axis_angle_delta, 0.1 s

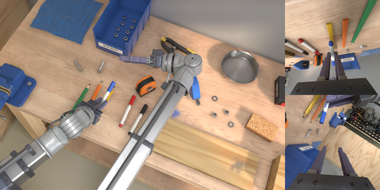R 789 -86 173, -15 96 -22, -48 12 87, 40. L 651 -52 63, 73 -5 -68, 13 99 7, 12. Camera 216 -317 1162, 42 11 -90, 36 -93 5

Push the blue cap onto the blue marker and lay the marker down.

right position: 0.4 -0.3 0.2; rotation: 0.72 0.69 0.00 0.8
left position: -0.6 -2.5 -1.4; rotation: -0.24 0.52 0.82 9.8; gripper: 0.0
